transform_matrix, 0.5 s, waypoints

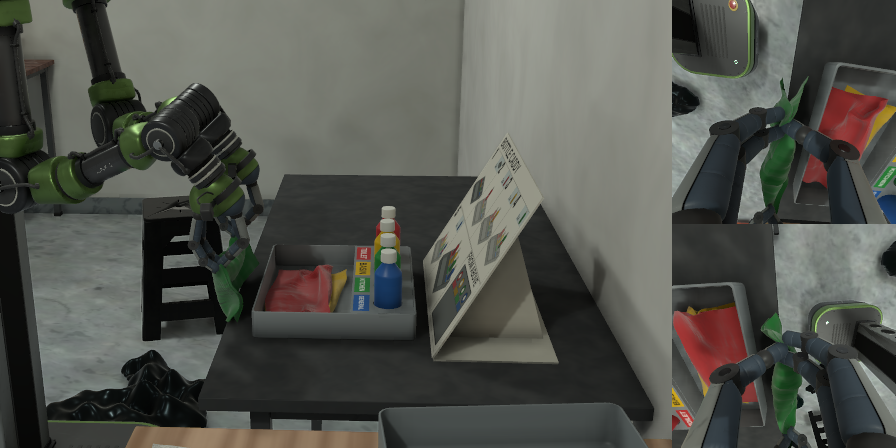R 446 -339 107, -1 0 -100, -100 -3 1, 0, tips 0 -4 141, 12 7 144, -12 -1 145. L 449 -152 106, 0 0 -100, 100 3 0, 0, tips 0 6 141, 12 -7 144, -12 -5 145. Base. Camera 693 -1766 654, -3 95 -32, 100 4 0
right matrix: 0.026 -1.000 -0.007 0.446 -1.000 -0.026 0.003 -0.339 -0.003 0.007 -1.000 0.107; gripper: 0.000; thumb: 0.000 -0.004 0.141; index: 0.012 0.007 0.144; middle: -0.012 -0.001 0.145
left matrix: -0.034 0.999 0.000 0.449 0.999 0.034 0.003 -0.152 0.003 0.000 -1.000 0.106; gripper: 0.000; thumb: 0.000 0.006 0.141; index: 0.012 -0.007 0.144; middle: -0.012 -0.005 0.145
base: 0.000 0.000 0.000

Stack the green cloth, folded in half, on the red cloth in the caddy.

right matrix: 0.025 -1.000 -0.002 0.575 -1.000 -0.025 0.001 -0.340 -0.001 0.001 -1.000 0.070; thumb: 0.000 0.007 0.135; index: 0.012 -0.003 0.139; middle: -0.012 -0.013 0.138
left matrix: -0.033 0.999 0.004 0.578 0.999 0.033 0.000 -0.153 0.000 0.004 -1.000 0.070; thumb: 0.000 -0.005 0.136; index: 0.012 0.002 0.140; middle: -0.012 0.008 0.139
